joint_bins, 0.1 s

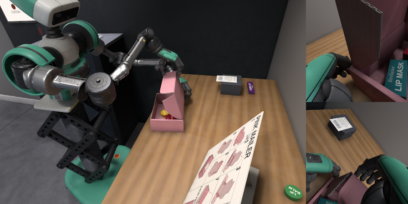R joints 83 10 -68 88 44 -89 56, 547 83 223, 0 0 -100, 98 21 0, 57, tips 15 11 124, 21 84 125, 4 83 125, -13 83 121, -27 86 110. L joints 35 35 -30 86 72 -49 -10, 583 130 42, 2 -43 -90, -86 45 -23, 83, tips 15 2 124, 21 -95 126, 4 -95 125, -12 -96 122, -28 -97 106. Torso joints 256. Base. Camera 635 -786 649, -18 80 -57, 98 16 -9

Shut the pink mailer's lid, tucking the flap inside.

124 131 126 136 124 127 133 152 128 128 128 128 128 128 128 128 128 128 128 128 128 128 128 128 128 128 128 128 128 128 220 128 128 128 128 128 128 128 128 128 128 128 128 128 128 128 128 128 128 128
